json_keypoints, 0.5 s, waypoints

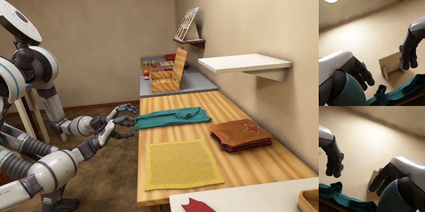R 651 -138 5, 93 25 -25, 26 2 97, 60, tips 21 18 153, 30 98 155, 5 98 155. L 653 -17 2, 93 -26 -25, -26 0 -96, 60, tips 22 -18 153, 30 -98 154, 6 -98 155. Base. Camera 763 -1008 493, 5 92 -40, 99 -8 -7
{"right": {"points": [538.6, -167.9, 35.4, 640.5, -138.6, -33.5, 660.9, -137.1, 43.4], "thumb": [21.2, 18.2, 152.9], "index": [30.1, 98.1, 154.8], "middle": [5.5, 98.2, 154.5]}, "left": {"points": [540.9, 14.1, 32.4, 642.3, -16.9, -36.4, 663.2, -16.8, 40.5], "thumb": [21.7, -17.9, 153.4], "index": [29.6, -98.2, 154.4], "middle": [6.3, -97.8, 154.5]}, "base": [0.0, 0.0, 0.000]}

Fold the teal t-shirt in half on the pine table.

{"right": {"points": [569.5, -170.0, 34.6, 671.4, -140.9, -34.5, 692.0, -139.3, 42.9], "thumb": [22.0, 18.3, 153.4], "index": [30.1, 98.2, 154.8], "middle": [5.5, 97.6, 154.5]}, "left": {"points": [569.1, 14.4, 32.3, 670.5, -16.5, -36.8, 691.5, -16.5, 40.6], "thumb": [21.7, -17.6, 153.4], "index": [29.6, -98.4, 154.4], "middle": [6.3, -97.7, 154.5]}}
